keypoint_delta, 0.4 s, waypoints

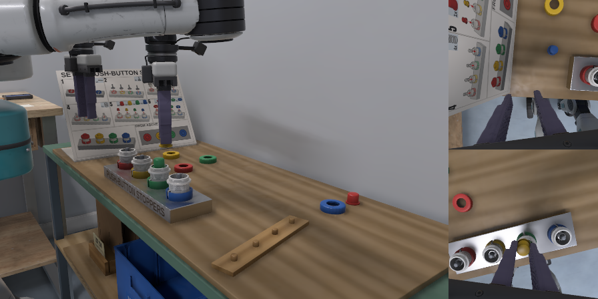R -132 193 873, 0 100 0, 23 0 -97, 23. L -396 182 1136, 1 100 0, 74 -1 -68, 42. Base. Camera 344, 0 25 97, 100 0 0

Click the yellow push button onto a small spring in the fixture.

R438508552502501491497501513 L478498526498501500498500500 B500500500
